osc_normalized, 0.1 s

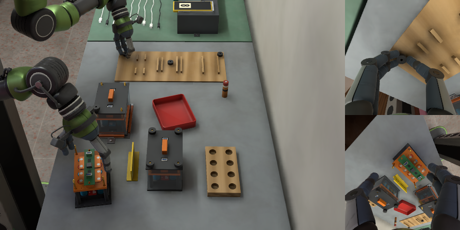R 338 -221 173, 0 0 -100, -94 34 0, 106, tips 0 -62 145, 12 61 146, -12 61 147. L 250 428 23, -1 0 -100, 71 -71 0, 14, tips 0 16 145, 12 -15 146, -12 -15 147. Base. Camera 685 -898 1004, -14 71 -69, 98 19 0

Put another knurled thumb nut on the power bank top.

[0.000, 0.000, 0.000, 0.000, 0.000, 0.000, -0.68, 0.000, 0.000, 0.000, 0.000, 0.000, 0.000, 0.000, 0.000, 0.000, 0.003, 0.001, 0.010, 0.000, 0.000, 0.000, 1.00, 0.000, -0.023, -0.013, 0.000, 0.014, -0.006, 0.000, 0.015, -0.007, 0.000, 0.000, 0.000]
